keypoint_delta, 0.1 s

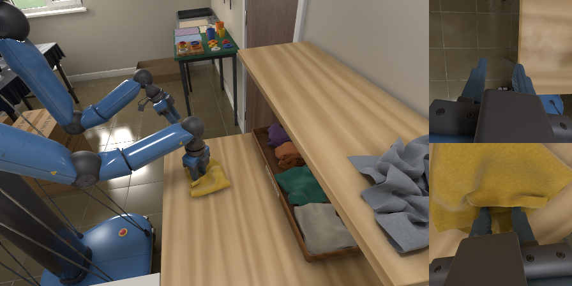R -110 652 591, -4 100 3, -58 0 -81, 32. L -214 578 852, 42 91 -1, -2 0 -100, 40. Base. Camera 668, -5 65 76, 100 8 0

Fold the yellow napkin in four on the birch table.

R497490502502501503497501496 B500500500
